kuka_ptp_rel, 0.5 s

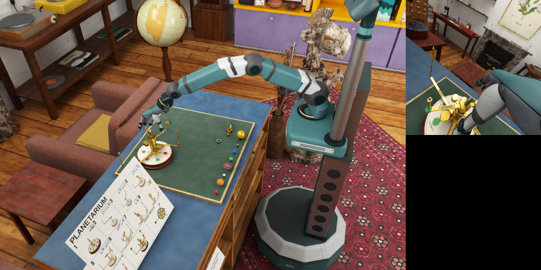R joints -24 54 59 28 23, 746 342 186, -3 25 -97, 99 10 0, 72, tips 15 -12 123, 15 106 124, 7 43 74. Torso joints 668. Base. Camera 32 1404 1241, 29 -69 -66, -93 -36 -4

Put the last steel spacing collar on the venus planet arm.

PTP_REL {A1 1.63, A2 -12.42, A3 17.34, A4 -5.04, A5 0.10}
GRIP(45.5)
SET_thumb({thumb_x 0.1, thumb_y 18.3, thumb_z -2.7})
SET_index({index_x 0.1, index_y -19.9, index_z -6.0})
